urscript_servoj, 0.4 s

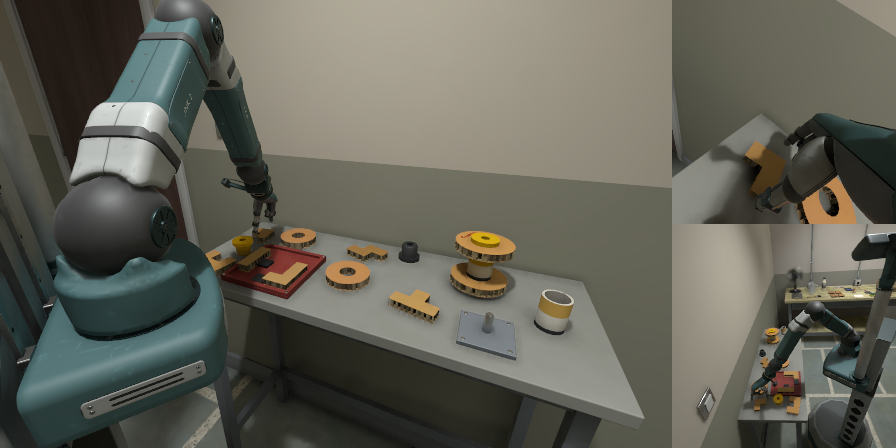R joints -57 41 106 -5 19, 369 515 56, -14 15 -98, 75 66 0, 54, tips 15 1 125, 15 96 127, 6 43 74. Torso joints 667. Base. Camera 113 -414 439, 45 81 -38, 87 -49 -1
servoj([-0.9873, 0.7080, 1.8524, -0.0898, 0.3347])
rq_move(112)
set_thumb([0.015, 0.001, 0.125])
set_index([0.015, 0.096, 0.127])
set_middle([0.006, 0.043, 0.074])
set_torso([0.667])
set_base([0.000, 0.000, 0.0000])

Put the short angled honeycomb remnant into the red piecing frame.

servoj([-0.9908, 0.7392, 1.8410, -0.1129, 0.3397])
rq_move(116)
set_thumb([0.015, 0.003, 0.125])
set_index([0.015, 0.094, 0.126])
set_base([0.000, 0.000, -0.0001])
